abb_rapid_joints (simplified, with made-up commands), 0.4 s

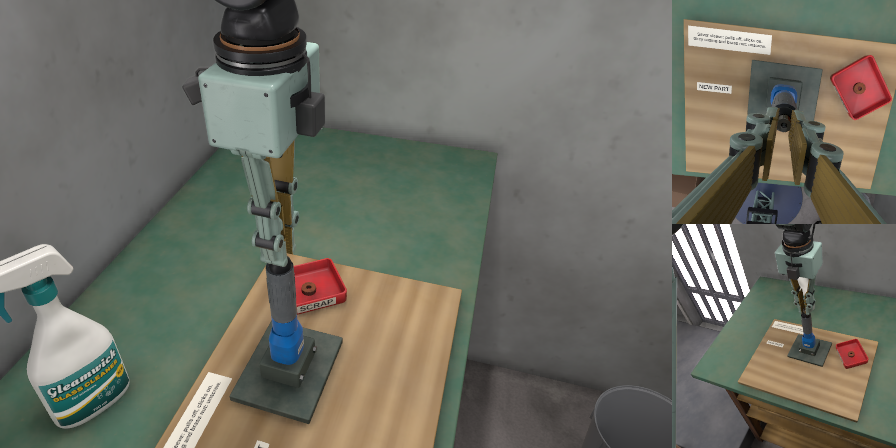R joints 1 29 97 0 54 -1, 795 -18 284, 1 0 -100, 0 -100 0, 14. Torso joints 148. Camera 555 454 727, 25 -74 -62, -95 -32 0
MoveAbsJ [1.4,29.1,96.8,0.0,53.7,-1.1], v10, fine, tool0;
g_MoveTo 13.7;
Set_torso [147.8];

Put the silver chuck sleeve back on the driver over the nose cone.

MoveAbsJ [1.4,29.2,96.7,0.0,53.8,-1.1], v10, fine, tool0;
g_MoveTo 40.0;
